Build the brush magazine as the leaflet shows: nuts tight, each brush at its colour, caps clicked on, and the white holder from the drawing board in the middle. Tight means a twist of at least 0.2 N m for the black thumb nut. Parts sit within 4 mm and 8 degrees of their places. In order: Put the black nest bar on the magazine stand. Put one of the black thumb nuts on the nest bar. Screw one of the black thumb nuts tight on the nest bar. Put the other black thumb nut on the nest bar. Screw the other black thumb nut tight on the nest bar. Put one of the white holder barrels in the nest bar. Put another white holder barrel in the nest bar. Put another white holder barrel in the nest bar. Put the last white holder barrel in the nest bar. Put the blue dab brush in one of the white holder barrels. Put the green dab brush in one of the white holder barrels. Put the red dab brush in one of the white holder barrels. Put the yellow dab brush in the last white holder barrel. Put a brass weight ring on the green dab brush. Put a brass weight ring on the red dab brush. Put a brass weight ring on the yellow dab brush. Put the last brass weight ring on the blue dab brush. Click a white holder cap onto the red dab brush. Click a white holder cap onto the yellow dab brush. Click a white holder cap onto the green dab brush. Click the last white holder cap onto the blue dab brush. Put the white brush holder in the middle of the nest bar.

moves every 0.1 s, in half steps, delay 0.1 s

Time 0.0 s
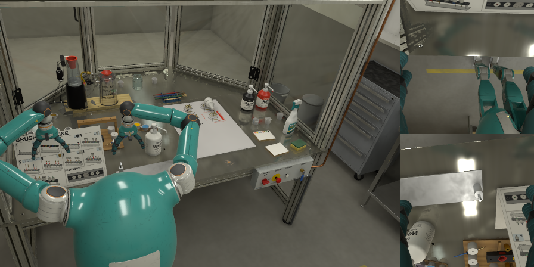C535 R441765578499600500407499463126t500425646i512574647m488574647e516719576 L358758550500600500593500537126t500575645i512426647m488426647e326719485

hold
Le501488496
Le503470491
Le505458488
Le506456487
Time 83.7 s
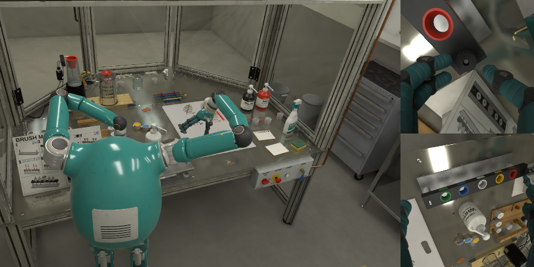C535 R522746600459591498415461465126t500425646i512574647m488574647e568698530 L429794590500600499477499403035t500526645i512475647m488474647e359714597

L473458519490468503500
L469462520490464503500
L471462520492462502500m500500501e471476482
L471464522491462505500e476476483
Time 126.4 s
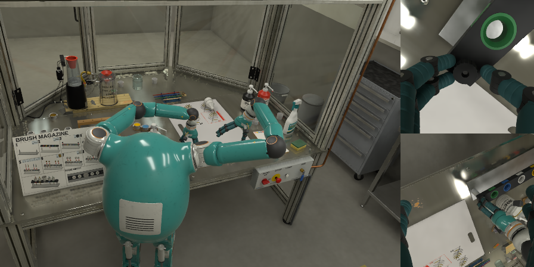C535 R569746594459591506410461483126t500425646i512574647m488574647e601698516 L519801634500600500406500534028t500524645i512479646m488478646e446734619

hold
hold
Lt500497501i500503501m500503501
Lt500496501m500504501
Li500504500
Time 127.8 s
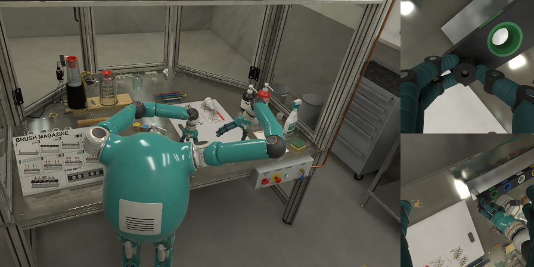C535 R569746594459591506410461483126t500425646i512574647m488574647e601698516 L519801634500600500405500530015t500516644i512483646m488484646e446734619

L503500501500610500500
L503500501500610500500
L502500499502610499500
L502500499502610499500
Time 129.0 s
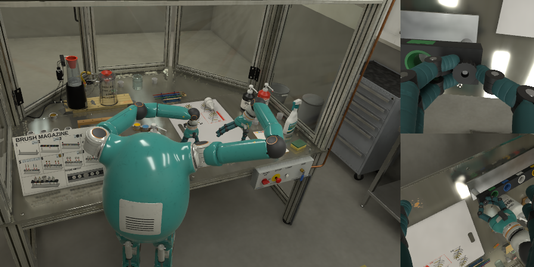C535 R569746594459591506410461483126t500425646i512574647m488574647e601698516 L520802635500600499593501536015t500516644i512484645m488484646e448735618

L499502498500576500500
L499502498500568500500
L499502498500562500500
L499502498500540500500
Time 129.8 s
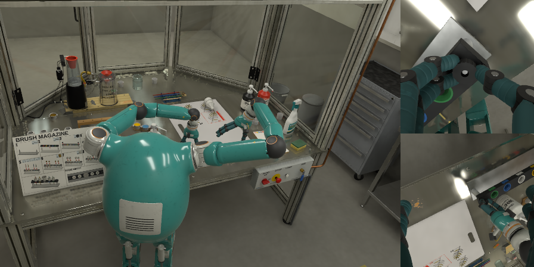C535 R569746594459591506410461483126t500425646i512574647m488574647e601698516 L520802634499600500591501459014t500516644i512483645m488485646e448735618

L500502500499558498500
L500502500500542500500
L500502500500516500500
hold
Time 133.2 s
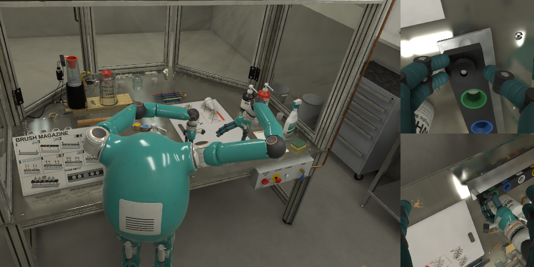C535 R569746594459591506410461483126t500425646i512574647m488574647e601698516 L520801633500600500517500401038t500527645i512472646m488470647e447735619

Lm500505500
Li500497501
L501502502
L501492502i500497501m500503499
L498478501
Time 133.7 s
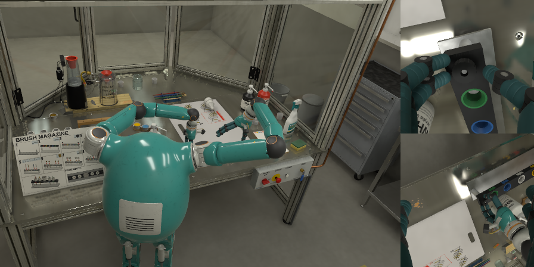C535 R569746594459591506410461483126t500425646i512574647m488574647e601698516 L520801633500600500517500401037t500527645i512471647m488474647e447734619

L491460497500496500500i500502500
L479452488498492501500i500504499
L456460474498486501500
L436470464501480502500i500503499m500500501e429488522
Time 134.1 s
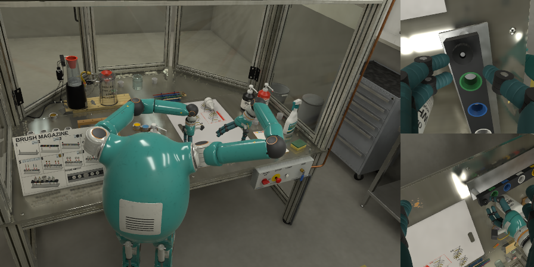C535 R569746594459591506410461483126t500425646i512574647m488574647e601698516 L515792631500600500523500403035t500527645i512473647m488475646e441729621

L421480458501476502500e421494521
L416488455498472501500i500501500e418492518
L415494451498472501500
L413500450498472501500
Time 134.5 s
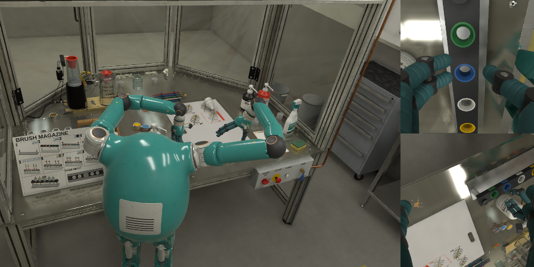C535 R569746594459591506410461483126t500425646i512574647m488574647e601698516 L497789621500600501541501409035t500527645i512475646m488475647e423727625

L413502450498470501500
L413504450498470501500
L413502450499472503500
L413502452499472503500
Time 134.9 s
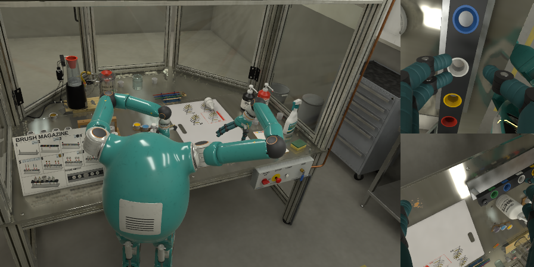C535 R569746594459591506410461483126t500425646i512574647m488574647e600698516 L478789610500600500560500420034t500527645i512475647m488475647e405727625

L423502457498474501500
L438502463498478501500
L456502474499486503500
L474502485499492503500
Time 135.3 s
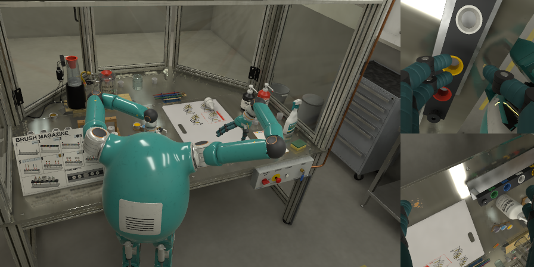C535 R569746594459591506410461483126t500425646i512574647m488574647e601698516 L465789603500600500571500430034t500527645i512475647m488475647e394726623

L489502493
hold
L500500500500500500500
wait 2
B499504499
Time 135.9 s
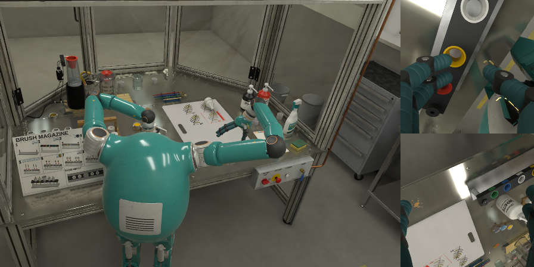C535 R569746594459591506410461483126t500425646i512574647m488574647e601698516 L463789601500600500573500432034t500527645i512475647m488475647e392726623

B496509497
B493516494
B491522492
B489527490
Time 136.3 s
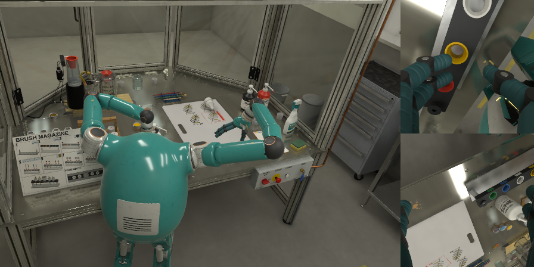C535 R567747592459591506410461484126t500425646i512574647m488574647e597698514 L460789600499600500572500431034t500527645i512475647m488475647e389726622

B488531489
B487533488
B487534487
B486534487
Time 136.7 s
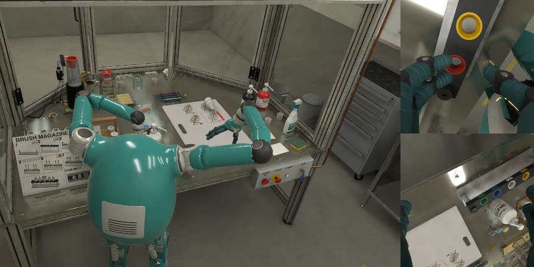C535 R553746583460591508409461487126t500425646i512574647m488574647e578698503 L447789595500600500570500428034t500527645i512475647m488475647e376726620

B487533488
B488530489
B490526490
B491521492
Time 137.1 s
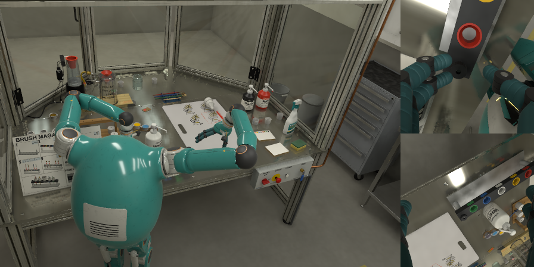C535 R540746575460591510408461490126t500425646i512574647m488574647e564698494 L435789591500600500567500426034t500527645i512475647m488475647e365726618

B493516495
B496509497
hold
hold
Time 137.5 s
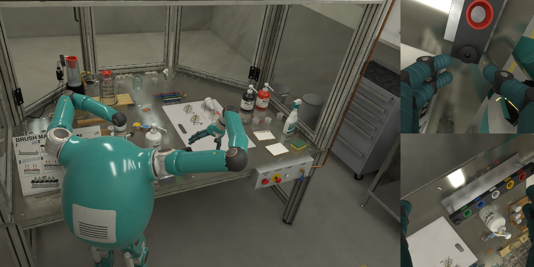C535 R534746572460591510408461492126t500425646i512574647m488574647e558698491 L429789589500600500566500425034t500527645i512475647m488475647e361726618

L503500501
hold
hold
hold
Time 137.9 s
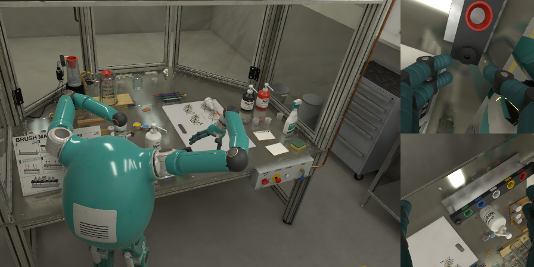C535 R535746572460591510408461492126t500425646i512574647m488574647e559698491 L430789589500600500566500425034t500527645i512475647m488475647e361726618

hold
L502516499t500499500i500502500m500501499
L504532499t500498500m500503499
L504546499t500493499i500505499m500507498
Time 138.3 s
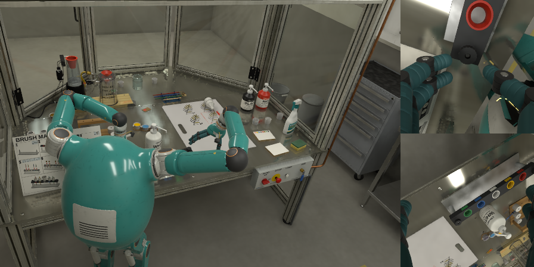C535 R535746572460591510408461492126t500425646i512574647m488574647e559698491 L430792589499600500566500425033t500526645i512476647m488476647e362729618

L504550501t500498500i500502500m500502500
L504540501i500499500m500499500
L502526499t500502501i500498501
hold
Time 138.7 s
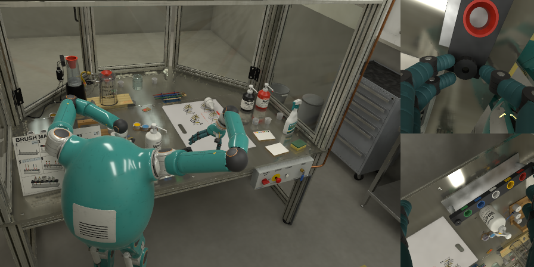C535 R535746572460591510408461492126t500425646i512574647m488574647e559698491 L431801589499600500566500425028t500523645i512477646m488478646e363735618

hold
L500502500
Lt500495500i500505500m500508500
Lm500509500
L500502500499500498500t500495500m500504500
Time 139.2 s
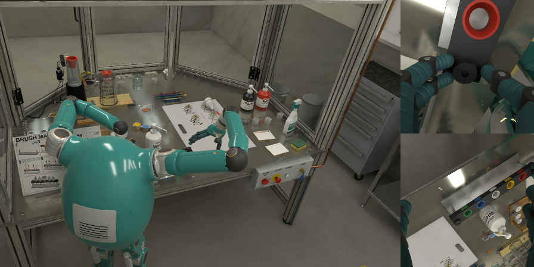C535 R535746572460591510408461492126t500425646i512574647m488574647e559698491 L431801589499600500566501425026t500522646i512478647m488480646e363735618

Lt500499500i500505500m500499500
Lt500500499i500505500
Lt500492498i500504499m500505499
Lt500480492i500513495m500515495
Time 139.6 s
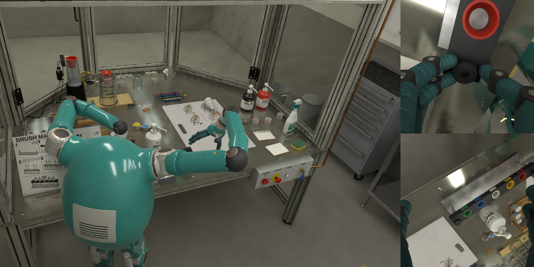C535 R535746572460591510408461492126t500425646i512574647m488574647e559698491 L431801589500600500566500425024t500522646i512481647m488481646e362735618

Lt500478491i500514494m500516494
Lt500481491i500515494m500516494
Lt500481491m500516494
Lt500480491i500515494m500517494
Li500516494
Lt500479490m500518493
L500502500500514500500
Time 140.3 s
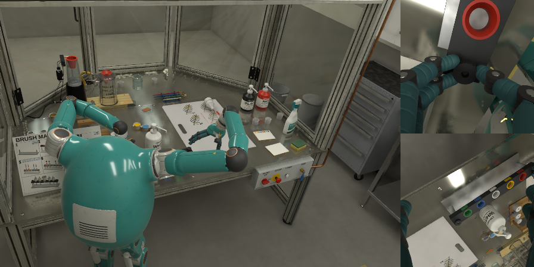C535 R535746572460591510408461492126t500425646i512574647m488574647e559698491 L431802589500600500566500425016t500517644i512484646m488483646e362735618

L500502500500542500500t500478489i500517493m500519492
L499500498500562500500
L500500500500570500500t500477489i500518493m500520492
L500500500500556500500t500476488i500520492
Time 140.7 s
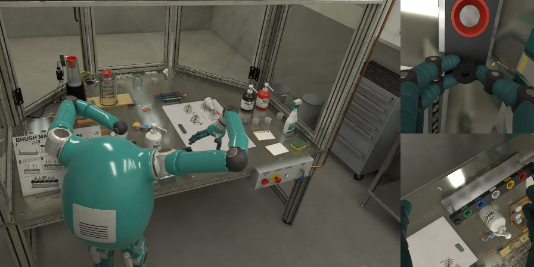C535 R535746572460591510408461492126t500425646i512574647m488574647e559698491 L430802589500600500538500407015t500516644i512483646m488485645e362734618

L503500501499528498500
Lt500474487i500522491
hold
Lt500473485i500523490m500519491
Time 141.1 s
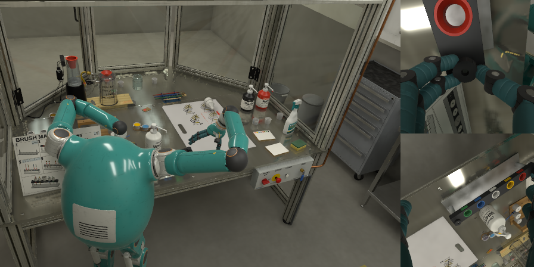C535 R535746572460591510408461492126t500425646i512574647m488574647e559698491 L430802589500600500521500402015t500517644i512483646m488486645e362734618

Lt500485494i500512496m500510496
Lt500501500i500501500m500501500
L504498501t500502500i500499500m500499500
Lt500503500i500497500m500497500
Lt500503500i500497500m500496500
Lt500505500i500495500m500492500
Li500494501m500490501
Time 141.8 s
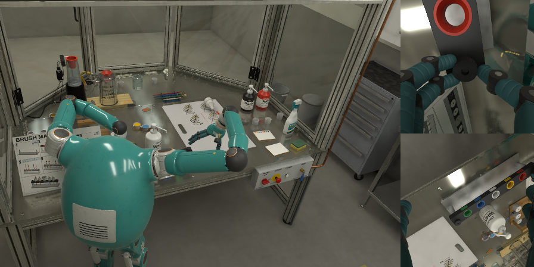C535 R535746572460591510408461492126t500425646i512574647m488574647e559698491 L430801589500600500520500402022t500521645i512479646m488483646e362734618

Lt500504501m500490501
Li500499501m500495501
L500496500m500499500
L500480500m500501500
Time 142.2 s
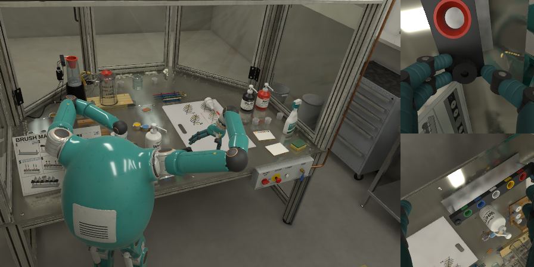C535 R535746572460591510408461492126t500425646i512574647m488574647e559698491 L431801589500600500520500402034t500525646i512475647m488474647e362734618

L497466505
L490458520501496502500m500501500
L477460541501492502500t500506500i500494500m500495500e463464491
L465478568498486501500t500512500i500488500m500489500e440476483
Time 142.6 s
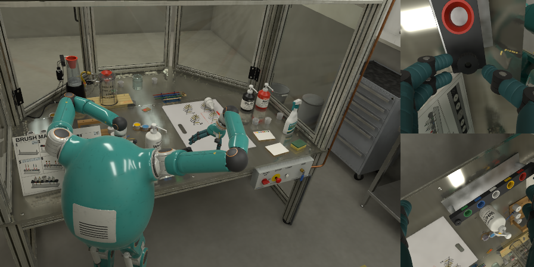C535 R535746572460591510408461492126t500425646i512574647m488574647e559698491 L430795591500600500521500402033t500525646i512476647m488475647e360729618

L455494588498480501500t500511500
L449502596499478503500
L447502597501480502500
L449502596501480502500
